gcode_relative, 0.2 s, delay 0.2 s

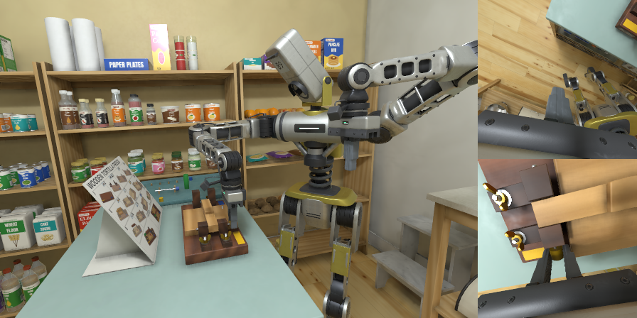R 426 -143 69, 1 -1 -100, -65 -76 0, 20. L 380 200 287, 0 0 -100, -48 -88 0, 0. Base. Camera 1028 321 439, -80 -57 -20, -57 82 -4

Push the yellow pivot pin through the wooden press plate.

T1 G91 G1 X3.7 Y-3.2 Z-0.8 A0.0 B0.0 C0.0 S0.0
